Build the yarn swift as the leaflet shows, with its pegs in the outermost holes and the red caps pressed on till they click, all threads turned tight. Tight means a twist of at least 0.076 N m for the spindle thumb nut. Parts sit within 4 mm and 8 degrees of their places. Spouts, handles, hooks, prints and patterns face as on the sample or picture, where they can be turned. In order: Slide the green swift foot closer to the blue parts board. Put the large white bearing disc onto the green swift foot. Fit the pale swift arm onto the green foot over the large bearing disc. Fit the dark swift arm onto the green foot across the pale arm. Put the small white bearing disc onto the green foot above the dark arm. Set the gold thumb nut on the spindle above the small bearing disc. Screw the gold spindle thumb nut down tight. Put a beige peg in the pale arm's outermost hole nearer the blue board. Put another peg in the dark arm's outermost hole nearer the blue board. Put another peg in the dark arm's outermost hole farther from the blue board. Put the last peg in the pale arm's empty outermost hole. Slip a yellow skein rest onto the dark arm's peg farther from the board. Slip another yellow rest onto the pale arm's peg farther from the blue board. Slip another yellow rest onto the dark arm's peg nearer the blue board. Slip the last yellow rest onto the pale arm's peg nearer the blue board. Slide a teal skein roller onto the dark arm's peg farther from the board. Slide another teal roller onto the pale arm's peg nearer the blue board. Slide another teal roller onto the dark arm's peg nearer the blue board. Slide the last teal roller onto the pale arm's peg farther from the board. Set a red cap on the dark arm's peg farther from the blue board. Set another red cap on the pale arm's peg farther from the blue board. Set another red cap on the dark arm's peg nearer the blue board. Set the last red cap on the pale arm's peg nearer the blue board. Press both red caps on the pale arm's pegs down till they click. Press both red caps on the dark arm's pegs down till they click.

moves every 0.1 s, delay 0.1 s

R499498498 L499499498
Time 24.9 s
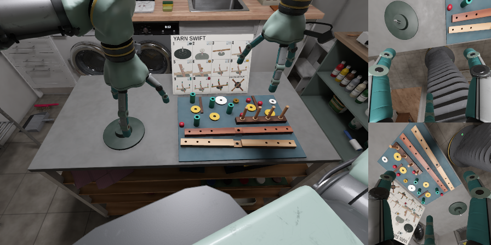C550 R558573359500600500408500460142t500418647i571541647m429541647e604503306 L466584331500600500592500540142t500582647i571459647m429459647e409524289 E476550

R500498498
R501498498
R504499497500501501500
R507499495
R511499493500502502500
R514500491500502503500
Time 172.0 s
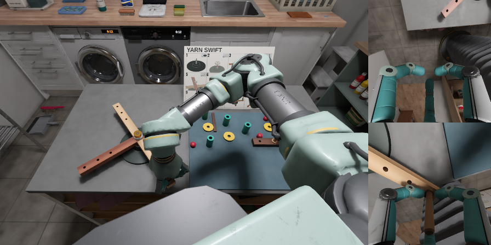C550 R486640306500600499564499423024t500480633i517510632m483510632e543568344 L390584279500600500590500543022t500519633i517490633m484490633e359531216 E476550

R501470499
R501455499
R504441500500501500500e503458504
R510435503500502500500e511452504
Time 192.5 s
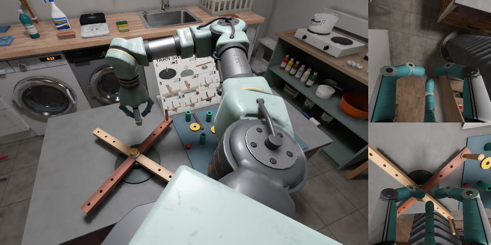C547 R463616362500600500596500472021t500481633i516509632m484509632e534549368 L382585203500600500547500588022t500519633i517490633m484491633e394532134 E439547

R576504517500498499500
R575504517
R576504517500498500500
R576504517
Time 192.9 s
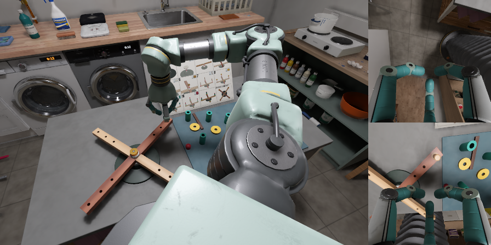C547 R483618367500600500597500474021t500481633i516509632m484509632e550552364 L381585203500600500547500588022t500519633i517490633m484491633e394532134 E439547

R576504517500498500500
R576504517e559514463
R575504517500498499500
R575504517
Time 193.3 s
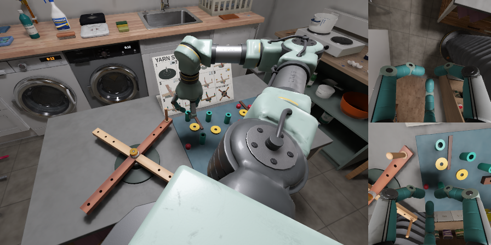C547 R505619373500600500597500476021t500481633i516509632m484509632e571556354 L381585203500600500547500588022t500519633i517490633m484491633e394532134 E439547

R575504517500498500500
R576504517501498500500
R576504517501498500500e536502462
R576503517e531499465
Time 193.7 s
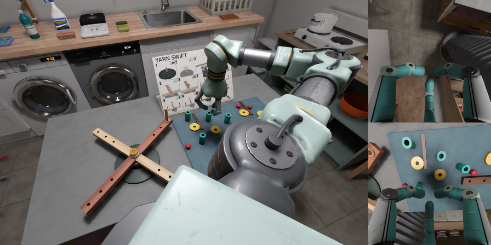C547 R528621379500600500597500478021t500481633i516509632m484509632e586558342 L381585203500600500547500588022t500519633i517490633m484491633e394532134 E439547

R576503517500498499500e526499468
R576503517e522498471
R576503517500498499500
R576504517
